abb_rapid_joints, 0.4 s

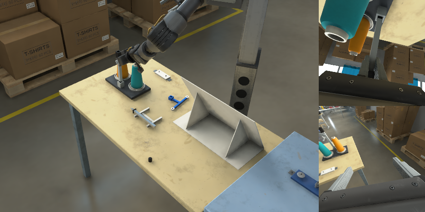R joints 6 61 -51 111 4 -5 -141, 462 -277 251, 69 58 -42, 67 -73 10, 110. L joints 42 58 -96 95 13 -12 66, 535 323 188, 70 -40 -59, 50 87 0, 15. Torso joints 940. Camera -158 1782 1211, 23 -73 -64, -95 -31 1
T_ROB_R: MoveAbsJ [5.7,61.1,-51.2,110.6,3.5,-4.7,-141.0], vmax, fine, tool0;
T_ROB_R: g_MoveTo 110.0;
T_ROB_L: MoveAbsJ [42.3,58.2,-95.7,94.8,13.0,-12.3,66.4], vmax, fine, tool0;
T_ROB_L: g_MoveTo 15.1;
Set_torso [939.7];

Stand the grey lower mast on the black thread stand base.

T_ROB_L: MoveAbsJ [41.8,57.4,-95.6,93.3,13.4,-11.7,66.3], vmax, fine, tool0;
T_ROB_L: g_MoveTo 0.0;
